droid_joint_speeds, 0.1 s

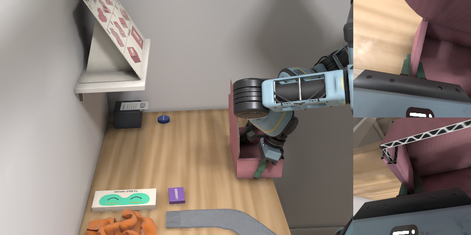R joints 43 39 -59 106 29 -66 37, 465 -167 814, 45 17 -88, -36 93 -1, 9. L joints 92 5 -127 104 50 -72 -43, 365 41 800, 36 13 -92, 35 -94 0, 8. Torso joints 503. Base. Camera 79 1449 1716, 34 -83 -44, -93 -35 -5

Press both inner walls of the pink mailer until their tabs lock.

[0.01, 0.01, -0.11, -0.10, 0.01, 0.13, 0.01, 0.93, -0.02, 0.00, -0.01, -0.02, 0.00, 0.02, -0.01, 1.00, 0.004, 0.000, 0.000, 0.00]
